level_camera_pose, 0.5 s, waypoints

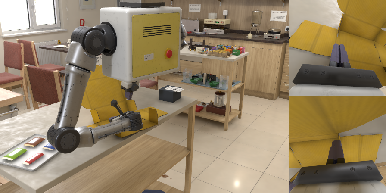R -94 561 1674, -16 97 17, 71 0 71, 0. L -155 585 1365, -62 30 72, 72 -13 68, 2. Base. Camera 665, 0 32 95, 100 0 0
R477640668484597517571500571000 L461646591438530572572487568002 B500500500

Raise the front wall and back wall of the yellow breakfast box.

R484645661476594524571501570001 L455646596447560560564481575001
